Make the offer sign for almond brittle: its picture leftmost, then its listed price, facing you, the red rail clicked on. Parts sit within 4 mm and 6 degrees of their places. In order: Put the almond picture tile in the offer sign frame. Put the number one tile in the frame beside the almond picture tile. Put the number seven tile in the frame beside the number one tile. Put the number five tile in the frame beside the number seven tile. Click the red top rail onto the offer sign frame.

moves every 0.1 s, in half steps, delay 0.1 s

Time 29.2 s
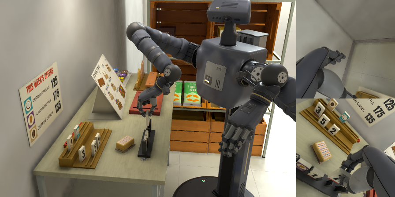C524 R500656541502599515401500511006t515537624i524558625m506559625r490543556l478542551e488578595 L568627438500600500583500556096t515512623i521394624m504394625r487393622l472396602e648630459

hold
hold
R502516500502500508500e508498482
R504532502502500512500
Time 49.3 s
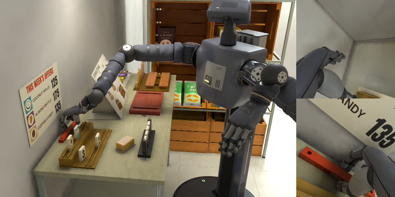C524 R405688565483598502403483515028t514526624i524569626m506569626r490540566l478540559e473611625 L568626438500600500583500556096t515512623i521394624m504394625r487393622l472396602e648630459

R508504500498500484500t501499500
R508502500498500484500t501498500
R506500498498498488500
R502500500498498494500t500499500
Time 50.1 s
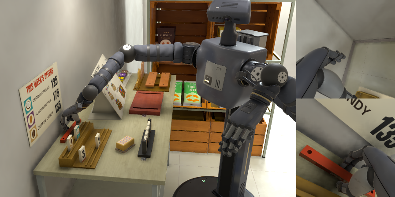C524 R406689565500600500401500514029t515524624i524569626m506569626r490540566l478540559e473611625 L568626438500600500583500556096t515512623i521394624m504394625r487393622l472396602e648630459

hold
Rt500505500i500494500m500495500
hold
Rt500505500m500495500
Rt500502499i499497499m500499499
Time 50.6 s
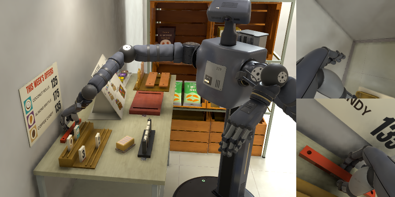C524 R406689565500600500401500514021t515528624i524564626m506565626r490540566l478540559e473611625 L568626438500600500583500556096t515512623i521394624m504394625r487393622l472396602e648630459

Rt500508498i499494498m500496498r500501499l501500499
Rt501516495i499491497m500493497r500500497l501500497
Rt502519494i499491497m500492497
Ri498491497r500500497l501500498
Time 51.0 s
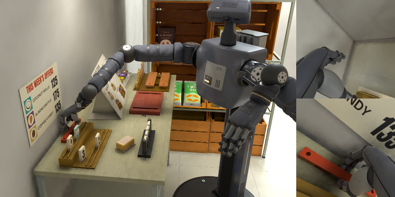C524 R406689565500600500401500514017t515530624i524562625m506563625r491540564l479540557e473611625 L568626438500600500583500556096t515512623i521394624m504394625r487393622l472396602e648630459

Ri498490497m499491497r500500497l500500498
Rl500500498
Rm499492497r500500497l500500498
hold
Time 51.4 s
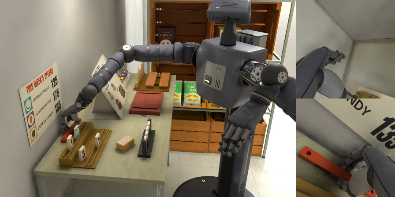C524 R406689565500600500401500514017t515530624i524562625m506563625r491540560l479540554e473611625 L568626438500600500583500556096t515512623i521394624m504394625r487393622l472396602e648630459

Rt502516495i499491497m500493497r499501497l500501498
Rt502515496i499492498l500501498
R502486500t502514496m500494498l500501498
R504464500r500501499
R506434500t501512497i499493498m500495498l500501499
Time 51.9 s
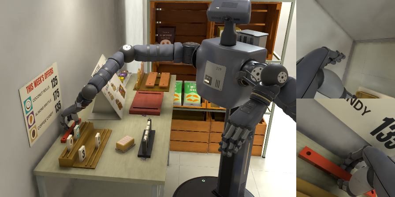C524 R406687565500600500401500514017t515530624i524562626m506563625r490541557l478541552e473609626 L568626438500600500583500556096t515512623i521394624m504394625r487393622l472396602e648630459

R510410500t501511497i499494498r500501499
R514398500t501510497r500501499
R520396496i499495498m499496498r500501499e508444520
R540416489t501510498r500501499
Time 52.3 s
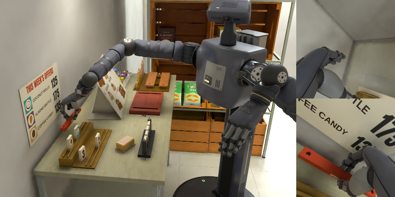C524 R409667565499600500401499514018t515529624i524562625m507563625r490542556l478542551e474599630 L568626438500600500583500556096t515512623i521394624m504394625r487393622l472396602e648630459

R570450479t501511497i499494498
R592478472t502514496i499492498m500494498
R601494468t502515496
R603502468500498498500m500493498
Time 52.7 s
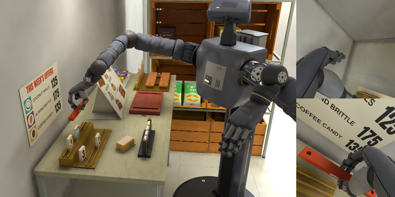C524 R425657560499600500401499514017t515530624i524562625m506563625r490543556l478542551e475593632 L568626438500600500583500556096t515512623i521394624m504394625r487393622l472396602e648630459

R603502468
R603504468t501513497m500494498
R605504466t501512497i499493498
R603502466500498500500t501511497i499494498m500495498e503484460
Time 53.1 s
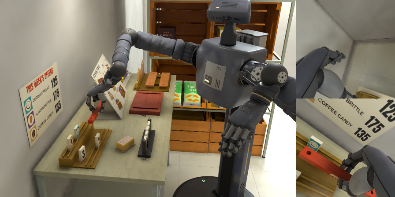C524 R448658554499600500401499513017t515530624i524562625m506563625r490543556l478542551e476591628 L568626438500600500583500556096t515512623i521394624m504394625r487393622l472396602e648630459

R603502466t501509497i499495498m500496498
R603504468t501508498i499496499
R603504468m499497499
R603502468500498498500t501511497i499494498m499496498
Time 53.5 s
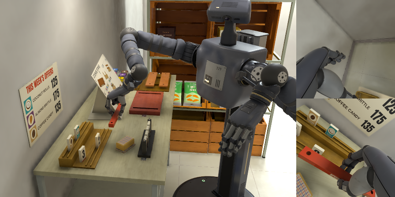C524 R471659546499600500401499513018t515529624i524562625m507563625r490543556l478542551e477588617 L568626438500600500583500556096t515512623i521394624m504394625r487393622l472396602e648630459

R603502468t501512497
R597504468t501511497
R590510471t501513496m500495498
R570520479500498498500t501514496i499493498m500494498
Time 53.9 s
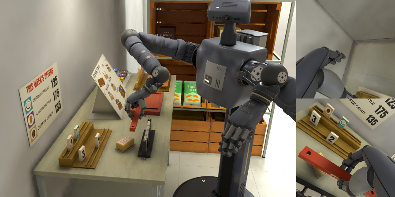C524 R493659540499600500401499512018t515529624i523562625m506562625r490543556l478542551e481588601 L568626438500600500583500556096t515512623i521394624m504394625r487393622l472396602e648630459

R538530489t501515496
R512528498i499492498
hold
R498502500
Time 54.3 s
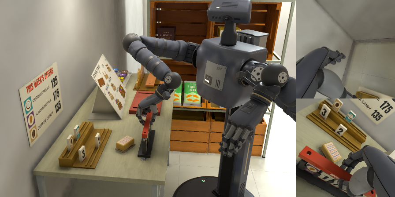C524 R500665538500600500401500511017t515530624i524562625m506563625r490543556l478542551e482591597 L568626438500600500583500556096t515512623i521394624m504394625r487393622l472396602e648630459

Rt501513497i499493498
Rt501512497m500494498
R500502500t501511497i499494498m500495498
R498508500498502502500t501510497
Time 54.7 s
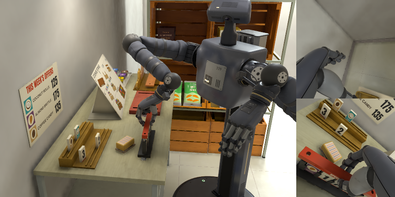C524 R500665537500600500401500511017t515530624i524562626m506563625r490543556l478542551e481591597 L568626438500600500583500556096t515512623i521394624m504394625r487393622l472396602e648630459

R498510500t502518494i499490497m499492496r500500501
R500510502t503530488i498485495m499486494l501499501
R502510502t505536483i497481493m499483492
R500510500t505537483m500482492
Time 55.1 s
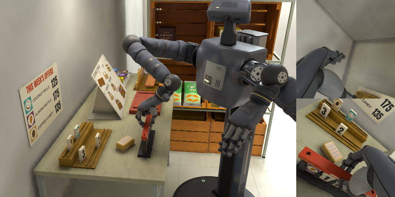C524 R500667537499600499401499512016t515531624i524562625m506562625r490542557l479541552e481593596 L568626438500600500583500556096t515512623i521394624m504394625r487393622l472396602e648630459

R500508500t505536483i497481492r499501499l500501499
R500510500t504534484m499483492
R500514500t503532486i496483493m497484492
R500518500t503529488i496484494m497485493
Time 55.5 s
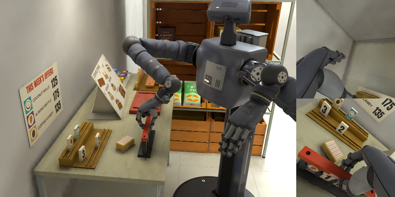C524 R500669537499600499401499512016t516531624i525562625m507562625r490543556l478542551e481594596 L568626438500600500583500556096t515512623i521394624m504394625r487393622l472396602e648630459

R500520500t503528489i497485495m499487494
R500528500t504527489
R500530500t503527490m500487495
R500530500t503528489
